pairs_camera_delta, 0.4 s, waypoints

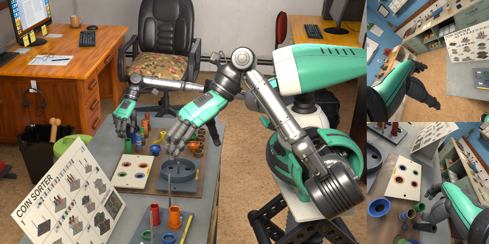R -230 45 1828, 0 90 44, -47 39 -79, 43, tips 15 17 125, 24 75 125, 7 76 125, -10 40 66, -22 39 59. L 23 54 994, -1 89 46, 93 -16 33, 96, tips 15 12 123, 21 -106 124, 4 -106 125, -13 -107 122, -28 -104 102. Base. Camera 977, 1 -89 -45

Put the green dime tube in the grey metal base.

R: position x=+0 y=+8 z=+5 rotation rx=+0.5 ry=+0.0 rz=+0.3 grip=+1 thumb thumb_x=+0 thumb_y=-1 thumb_z=+0 middle middle_x=+0 middle_y=-1 middle_z=+0 ring ring_x=+0 ring_y=+0 ring_z=+0 little little_x=+0 little_y=+0 little_z=+0 | L: position x=+1 y=+0 z=+0 | base forward=+0 left=+0 turn_left=+0.0
